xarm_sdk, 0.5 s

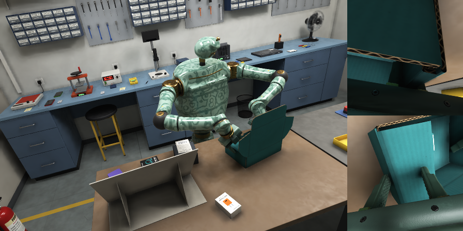R 523 -112 85, 1 50 -87, 1 87 50, 57. L 543 115 28, 55 0 -83, 2 100 1, 10. Base. Camera 1214 -733 785, -82 34 -47, 45 88 -14
right.set_servo_cartesian([523.2, -111.6, 85.0, 150.2, -0.1, 179.2])
right.set_gripper_position(438)
left.set_servo_cartesian([543.4, 114.6, 28.4, 179.1, 33.6, 178.5])
left.set_gripper_position(74)
base.move(0.0, 0.0, 0.0)

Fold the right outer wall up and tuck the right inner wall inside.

right.set_servo_cartesian([524.0, -108.2, 61.5, 177.7, 0.4, 179.3])
right.set_gripper_position(324)
left.set_servo_cartesian([543.5, 114.0, 28.4, 178.8, 33.6, 178.3])
left.set_gripper_position(64)
base.move(0.0, -0.1, 0.0)
